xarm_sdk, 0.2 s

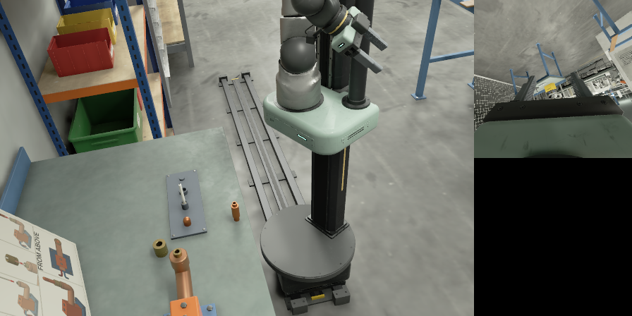R 93 325 1248, -52 54 -66, -84 -48 26, 70. Base. Camera 909 881 1731, -44 -65 -62, -78 62 -10
arm.set_servo_cartesian([92.7, 324.7, 1247.8, 158.3, 44.5, -75.9])
arm.set_gripper_position(541)
base.move(0.0, 0.0, 0.0)

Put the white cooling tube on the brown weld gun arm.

arm.set_servo_cartesian([127.7, 296.9, 1226.2, 160.4, 37.9, -68.7])
arm.set_gripper_position(254)
